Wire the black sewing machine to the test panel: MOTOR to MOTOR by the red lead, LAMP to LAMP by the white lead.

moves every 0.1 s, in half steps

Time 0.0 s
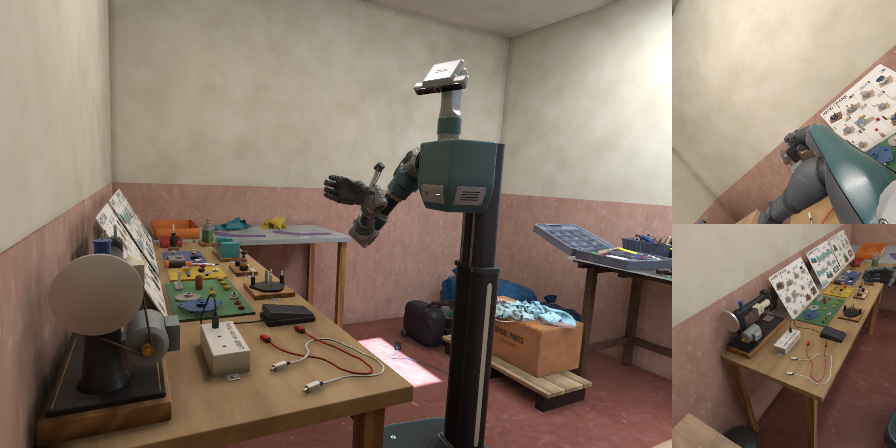C507 R509509534507499400403475494096t515488623i521606624m504606625r487607622l472604602e529557654

R504500499
Rm500498500
Ri498500500m500481499r500489501l500498501
Ri496500500m500456485r500458494l502476507
Ri495500500m502445462r502437467l506446496
Rm502459456r503450448l507439468
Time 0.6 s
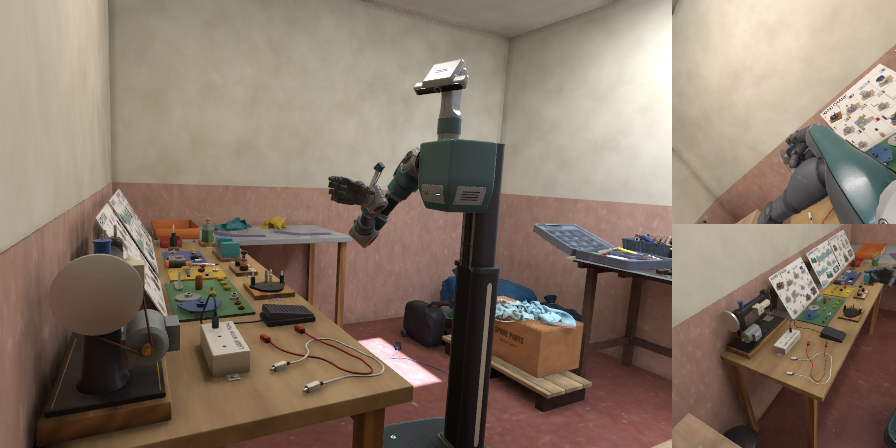C507 R509509534507498400403476494076t515488623i517605624m505552599r488550602l476562605e529557654

Ri498500500m502483469r502477457l505462455
Rl501489465
Rm500499494l500500486
Ri500499500m500500496r500501495l500501494
R500500489t500506501i500494501m500500497
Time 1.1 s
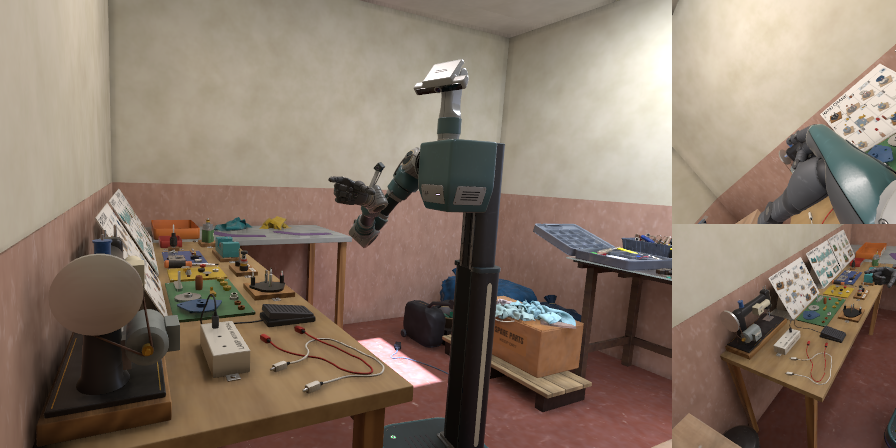C507 R509510533507498400403476494071t515488623i516604624m506544575r490540568l478539561e529557654

R496498476t500511501i500489501
R495498474t500512501i500486501
Rt500513500i500486500
Rt500513500i500487500
Rt500513500i500487500
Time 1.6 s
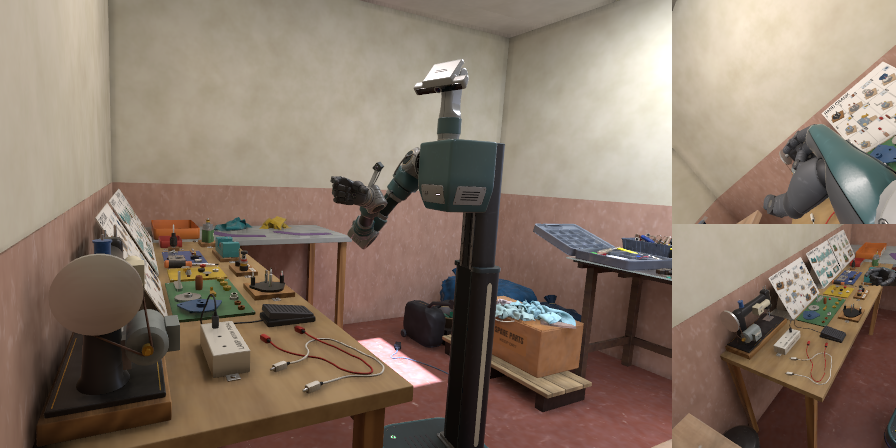C507 R508509530507498400403476494041t515508624i516583625m506544575r490540566l478539560e528557651

Rt500513500i500487500
R503500497t500511500i500488500
Rt500509500i500493500
R505500496t500509500i500496500
R505500496t500501499i500496499l501500499
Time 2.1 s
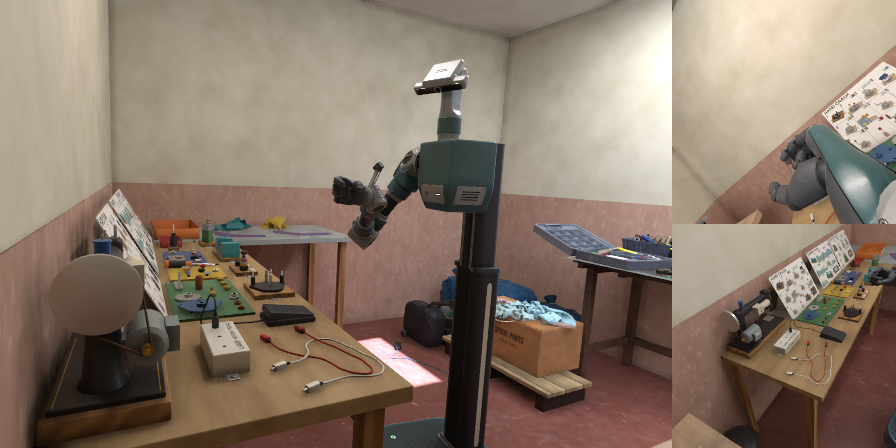C507 R508509530507498400403476494018t515523624i516570625m506544575r490540566l478539560e528557650

Rt501515496i502481495m500500498r500500498l501500498
Rt500502500i499498500m500500499r500500499l501500500
Rt501512498i501491498m500500499r500500499l500500499
Rt499495502i498509503m500500501r500500501l500500501
Rt500496501 B504505506
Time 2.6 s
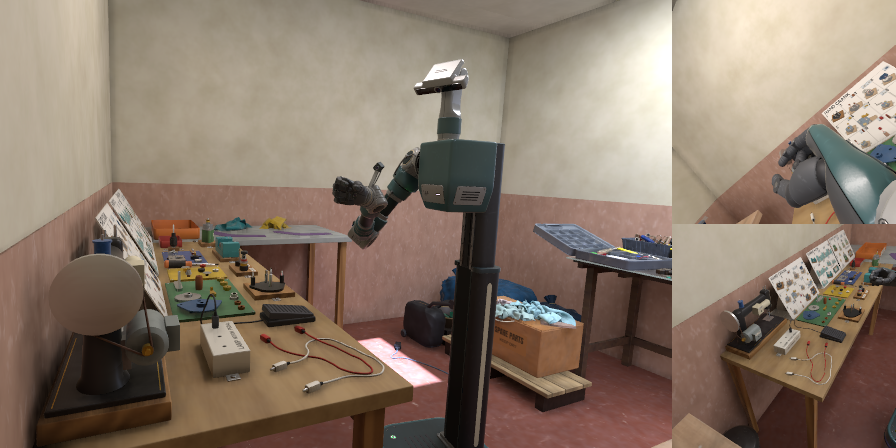C507 R508509529507498400403476494008t515530623i516563625m506544574r490540566l479539559e528558650

B510513518
Ri500502500 B518523532
B525532544
B531540553
B535546562
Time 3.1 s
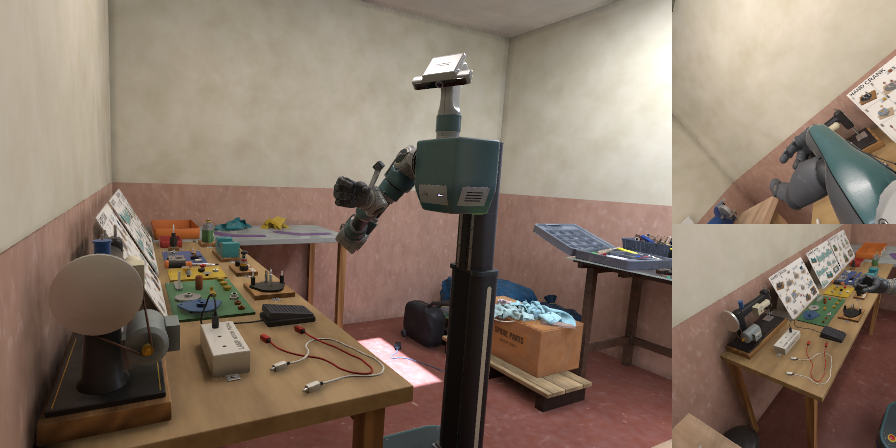C507 R512509499521499402405476480014t515526624i516567625m506544574r490540566l479539560e516558625

B538551568
B539554572
B539555573
B539553572
B537551568
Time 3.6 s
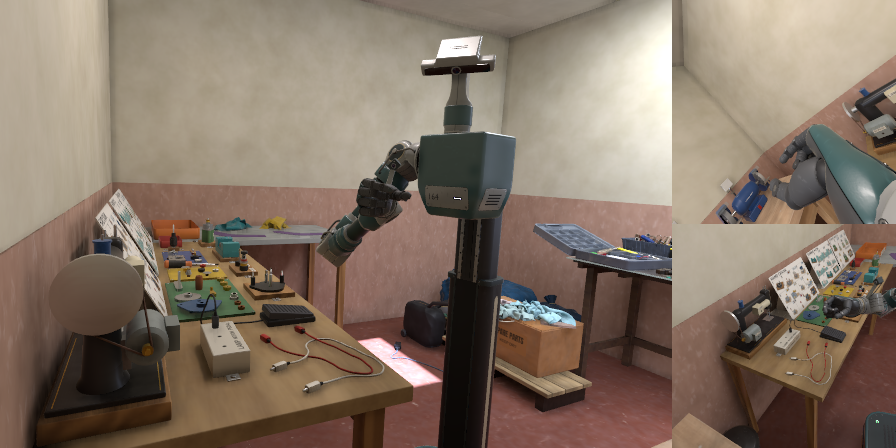C507 R530510445546499411414476456014t515526624i516567625m506544574r490540566l479539560e501558569

B534546562
B530540555
B525532545
B519524533
B511514520
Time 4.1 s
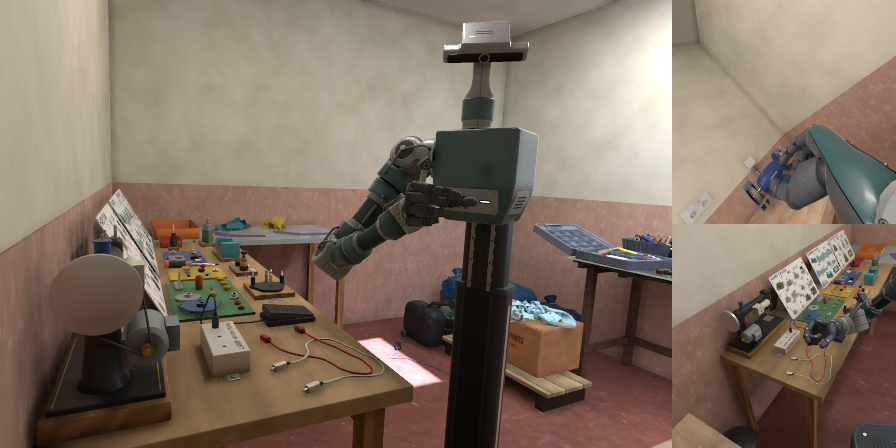C507 R549510414560499420422476442014t515526624i516567625m506544574r490540566l479539560e499558528

B504505508
hold
hold
hold
hold
